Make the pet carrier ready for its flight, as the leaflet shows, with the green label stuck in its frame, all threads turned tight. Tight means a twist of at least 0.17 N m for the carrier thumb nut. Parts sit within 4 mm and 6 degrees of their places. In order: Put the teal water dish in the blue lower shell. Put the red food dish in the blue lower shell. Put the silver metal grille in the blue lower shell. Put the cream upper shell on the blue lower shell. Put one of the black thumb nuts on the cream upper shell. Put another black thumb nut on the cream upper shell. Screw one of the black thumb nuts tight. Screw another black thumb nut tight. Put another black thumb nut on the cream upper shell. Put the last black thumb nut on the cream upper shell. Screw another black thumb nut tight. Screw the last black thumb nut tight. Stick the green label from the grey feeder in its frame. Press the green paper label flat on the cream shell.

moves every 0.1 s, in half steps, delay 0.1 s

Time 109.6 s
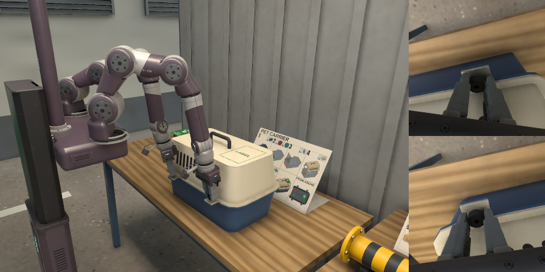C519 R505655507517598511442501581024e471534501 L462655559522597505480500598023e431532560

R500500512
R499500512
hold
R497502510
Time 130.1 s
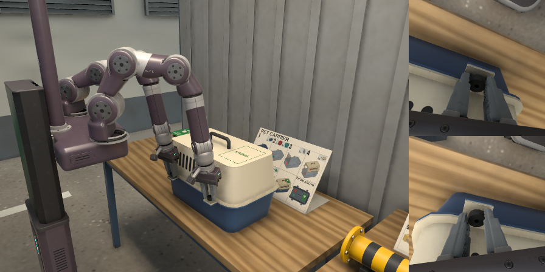C519 R503655507516598513421504561024e473533499 L462656559516598513440500580024e431534556

R502500502518606516500 L498500502518606514500
R502498502518604516500 L498498502519606512500
R502500502518606514500e506500499 L498500502521606513500e500498498
R502500502518604514500 L496500501521604513500
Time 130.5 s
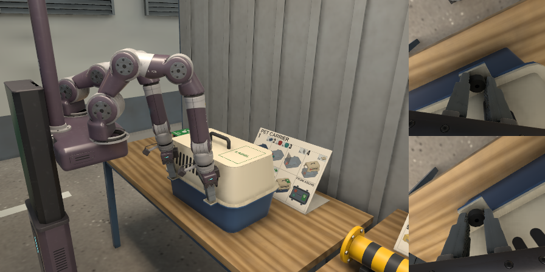C519 R503655507516598514489488599024e476532499 L462656559516598512516486598024e431534557

R501500504518606514500 L496500501520606515500
R501500504519606512500 L498500502518606514500
R501500504517590510510 L498500502517592512510
R501500506506516501508 L498500502504518500508
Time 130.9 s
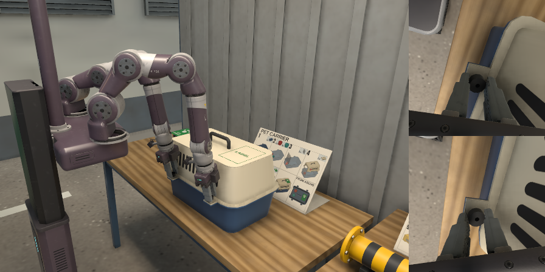C519 R503655506517598512563480575027e478531500 L462656559516598512581480555027e431534556

R500500504493438491500 L500500502491438491500
R498498502488402484500 L498498500486402486500
R496498501486392482500 L496498500484394486500
R496496501484392484500e484504498 L496498500484394486500e500502500
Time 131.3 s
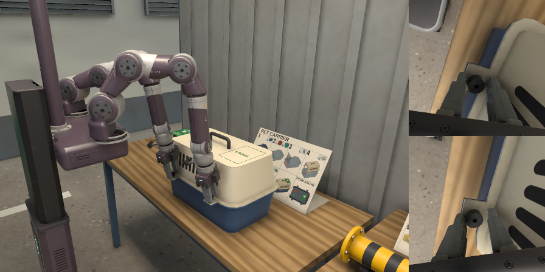C519 R504656507517597514525482595033e476532499 L462656559516598513549480585033e431534556

R494498501484394486500 L496498501484394486500
R494498501484396486500 L496498501484394486500
R496498500484396484500 L496498501482394486500
R496498500484396484500 L498498500482396486500
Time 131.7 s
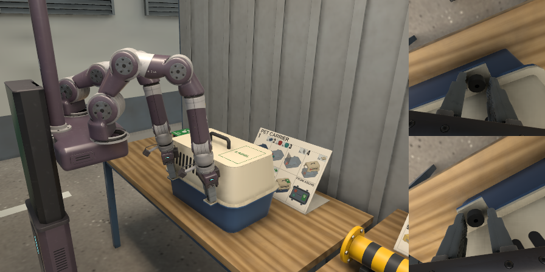C519 R504655507516598515446496584033e474533499 L462656559516598513471492595033e431534556

R494498499484396484500 L496498500484394486500
R494498499484396486500 L496498500484394486500
R496498500484396486500 L496500501484396486500
R496500500486396486500e484508500 L498500502484396486500e500502502
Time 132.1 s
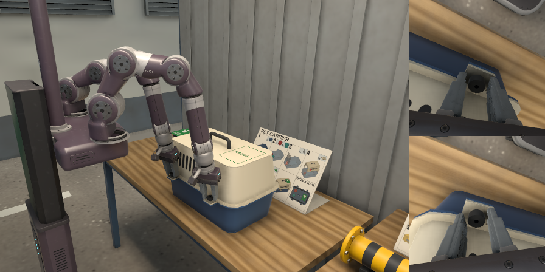C519 R503655507515598514403512520033e472533499 L462656559516598513411508545033e430534556

R496500500486396484500 L498498500482396486500
R494498497484396484500 L496498500482394486500
R494496499484396484500 L496498501484394486500
R496498500486396486500 L496498501484396486500
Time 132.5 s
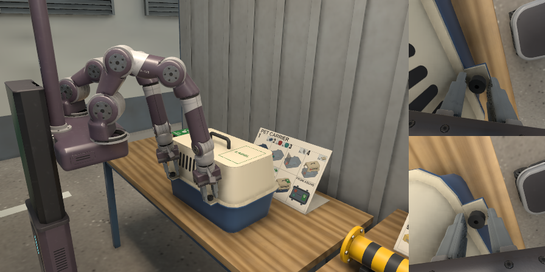C519 R503656507515598512420519444033e468535499 L462656559516598512407519467033e429535557

R498498500487408488485 L498498500486408486485
R498498500496484498500 L498498500498482498500
R498498500509564507500 L498498500511562507500
R498498502514600514500 L498498500517600512500
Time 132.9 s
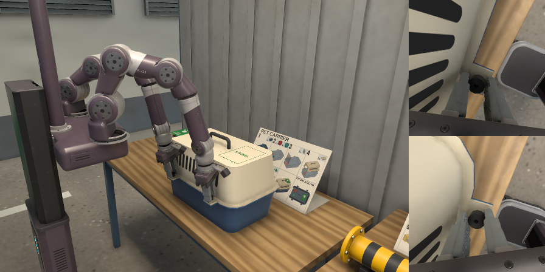C519 R504655507515598512445518419025e468535499 L462656559516598513425520437026e429535557

R498498502516606514500 L498498500517606512500
R498498502516610514490 L498498500516608514490
R500498502516608516500 L498498500516606514500
R500498502516606516500 L498500500516606514500
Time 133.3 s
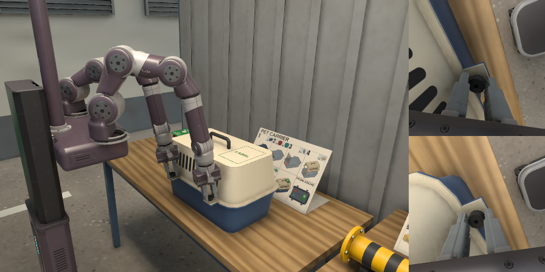C519 R503655507515598513402517485025e472534499 L462656559516598513402514512025e430534556

R500498504516606514500e504502499 L498500500516606514500
R500498504514604514500 L498500500517604512500
R501498504516604514500 L498500500517606512500
R501498504518604514500 L498500502516606514500
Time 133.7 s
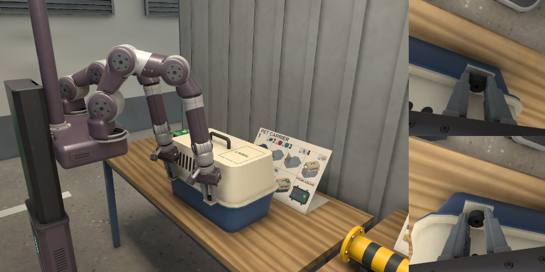C519 R503655507516598513421504561024e473533499 L462656559517598513440500580024e431534556

R501498504518606514500 L498498502518606514500
R501498504518606514500 L498500502518606514500
R501498504520604515500 L498500502518604514500
R501500504520606515500 L498500502519606512500
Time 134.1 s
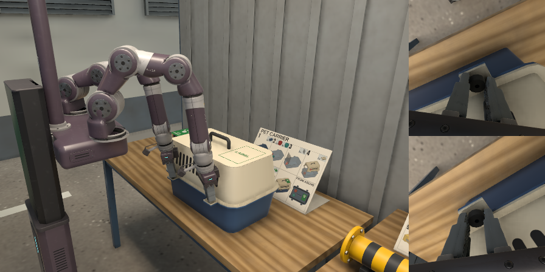C519 R503655506517598513489489599024e475532499 L462656559516598512515486598025e432534557

R503500504521606513500 L498500502521606513500
R503500504521604513500e508502497 L498502502521606513500e497502494
R503500504519596510500 L498502502519598512500
R505500505511560505500 L498502502511560507500
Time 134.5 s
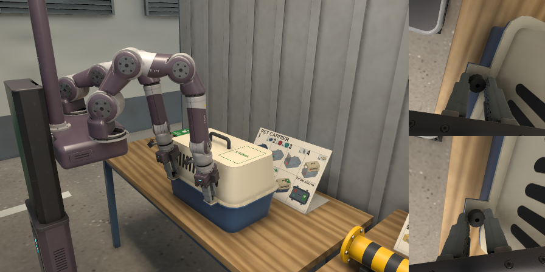C519 R503655506517598513564480574025e477532499 L462656559516598513581479554025e431534556

R505500505506522501500 L498502502504522502500
hold
hold
R500500502500500500500
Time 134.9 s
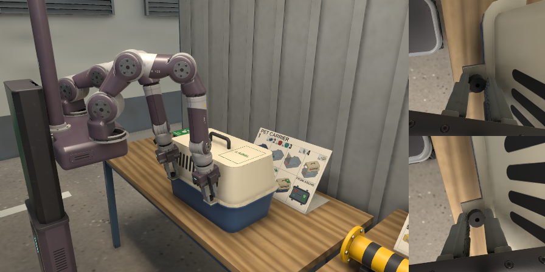C519 R503655506517598512577479560025e478532499 L462656559517598513590480538025e431534556

hold
hold
hold
R498498502500500500500
hold
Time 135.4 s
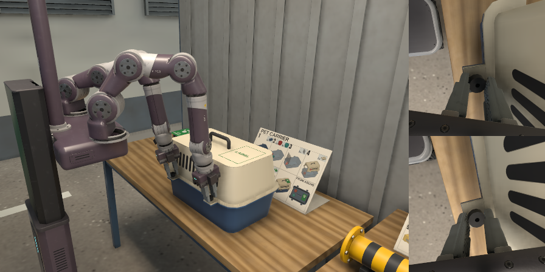C519 R503655506516598512578480559024e478531499 L462656559516598513590480538025e431534556

hold
hold
R498498502500500500500
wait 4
R501498504495450489510 L498500502493454493510
R503498506490406483508 L498500502485410488508
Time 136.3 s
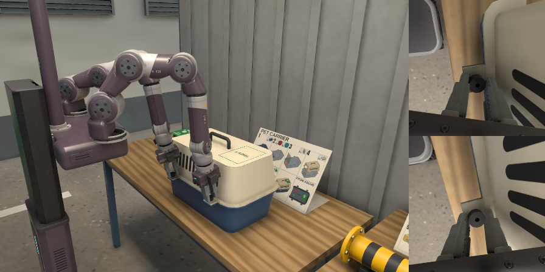C519 R503655506516598512575480563024e478532499 L462656559516598513589480541025e431534556

R501500504486392482500 L498500502484392486500
R496498501484394484500 L498498502484392486500
R494498501484396486500 L496498500484396486500
R494498499484396486500 L496498500484394486500
